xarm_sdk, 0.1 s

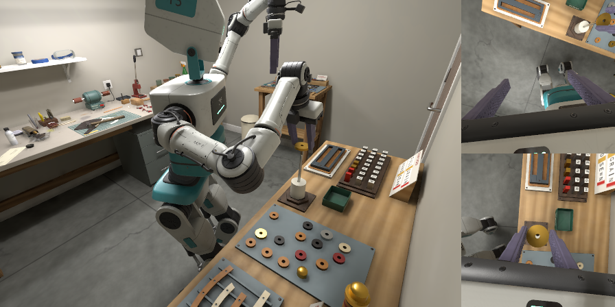R 454 -97 238, 18 32 -93, 86 -51 0, 49. L 337 161 439, 0 0 -100, 0 -100 0, 128. Base. Camera 389 -832 604, -22 85 -49, 97 22 -5
right.set_servo_cartesian([454.2, -97.5, 237.6, -179.7, -21.7, 59.4])
right.set_gripper_position(326)
left.set_servo_cartesian([337.0, 160.6, 439.1, 179.9, 0.0, 0.1])
left.set_gripper_position(850)
base.move(0.0, 0.0, 0.0)

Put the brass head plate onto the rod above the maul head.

right.set_servo_cartesian([456.4, -94.2, 233.6, -179.8, -21.9, 59.3])
right.set_gripper_position(259)
left.set_servo_cartesian([336.7, 160.3, 439.2, 179.9, 0.0, 0.1])
base.move(-0.1, 0.0, 0.0)
